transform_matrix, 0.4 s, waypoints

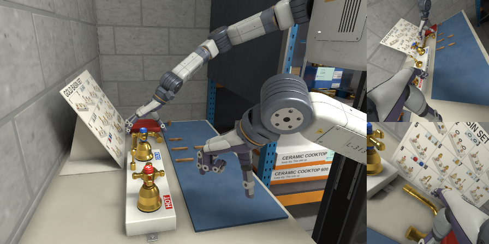R 637 -295 43, -1 2 -100, 100 0 -1, 96, tips 15 -27 114, 21 121 115, 4 122 115, -12 123 111, -29 119 91. L 496 185 127, 0 0 -100, -50 87 0, 96, tips 15 13 123, 24 -106 124, 6 -106 125, -10 -40 66, -21 -39 60. Base. Camera 680 586 416, -20 -92 -35, -98 21 2
right matrix: 0.002 1.000 -0.012 0.637 1.000 -0.001 0.023 -0.295 0.023 -0.012 -1.000 0.043; gripper: 0.096; thumb: 0.015 -0.027 0.114; index: 0.021 0.121 0.115; middle: 0.004 0.122 0.115; ring: -0.012 0.123 0.111; little: -0.029 0.119 0.091
left matrix: -0.865 -0.501 -0.001 0.496 -0.501 0.865 0.001 0.185 0.001 0.001 -1.000 0.127; gripper: 0.096; thumb: 0.015 0.013 0.123; index: 0.024 -0.106 0.124; middle: 0.006 -0.106 0.125; ring: -0.010 -0.040 0.066; little: -0.021 -0.039 0.060
base: 0.000 0.000 0.000

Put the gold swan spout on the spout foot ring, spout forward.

right matrix: -0.012 1.000 -0.013 0.638 1.000 0.013 0.021 -0.295 0.021 -0.013 -1.000 0.017; thumb: 0.015 -0.025 0.116; index: 0.021 0.116 0.119; middle: 0.004 0.117 0.119; ring: -0.012 0.117 0.115; little: -0.028 0.116 0.094
left matrix: -0.865 -0.501 -0.001 0.497 -0.501 0.865 0.001 0.185 0.000 0.001 -1.000 0.127; thumb: 0.015 0.013 0.122
